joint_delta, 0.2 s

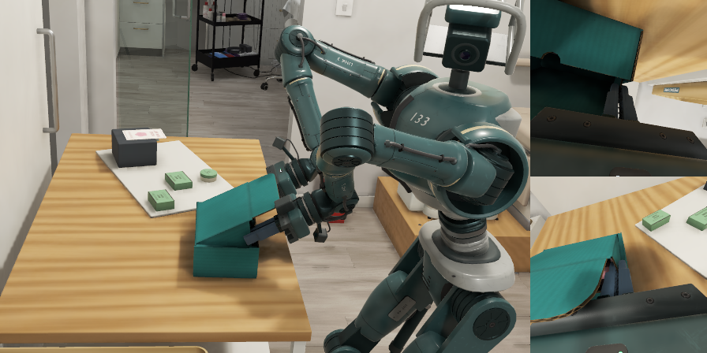R joints 112 14 -137 131 -154 84 139, 455 -89 955, 87 0 -49, 0 -100 0, 3. L joints 111 17 -136 132 -156 84 137, 456 96 956, 87 0 -49, -1 100 -2, 4. Torso joints 395. Base. Camera 605 1312 1639, -13 -91 -40, -99 10 8

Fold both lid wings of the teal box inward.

R488495491501477517509517 L489491491495485523506517 B500500500
